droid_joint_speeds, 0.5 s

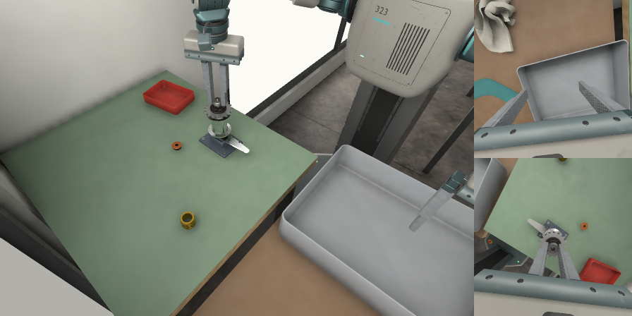R joints 104 44 -91 109 -78 95 -147, 566 -221 1014, 0 0 -100, 54 -84 0, 25. L joints 106 61 -92 110 -79 98 -130, 542 365 1022, 0 0 -100, 0 -100 0, 128. Torso joints 647. Base. Camera 927 256 1459, -44 -49 -75, -74 67 -1

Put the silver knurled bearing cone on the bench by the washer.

[0.17, 0.01, 0.00, -0.15, 0.13, 0.11, 0.39, 1.00, 0.00, 0.00, 0.00, -0.01, 0.00, 0.00, 0.00, 0.00, -0.001, 0.000, 0.000, 0.000]
